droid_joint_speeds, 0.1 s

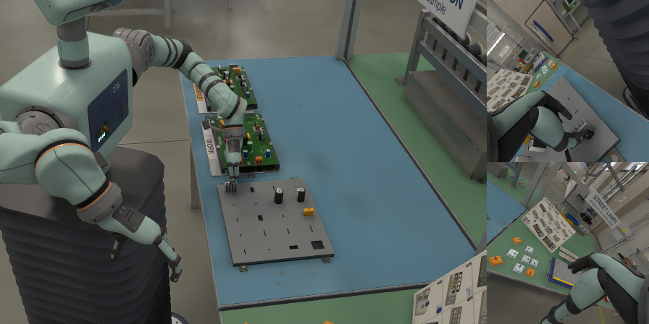R joints 54 131 -42 118 133 -62 32, 366 -434 422, 0 0 -100, 100 0 0, 81, tips 13 -10 103, 18 89 104, 3 90 105. L joints 1 67 -24 125 89 -58 -15, 306 250 58, 0 0 -100, -43 90 0, 15, tips 13 -20 104, 13 -58 105, 5 -37 62. Torso joints 311. Base. Camera 635 -942 1040, -19 78 -60, 96 27 4

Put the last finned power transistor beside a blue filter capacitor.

[0.00, 0.00, 0.00, 0.00, 0.00, 0.00, 0.00, 0.00, 0.000, 0.000, 0.000, 0.000, 0.000, 0.000, 0.000, 0.000, 0.000, -0.03, -0.07, -0.03, -0.06, -0.09, 0.03, -0.02, 0.81, 0.000, 0.000, 0.000, 0.000, 0.000, 0.000, 0.000, 0.000, 0.000, 0.000, 0.000, 0.000, 0.00]
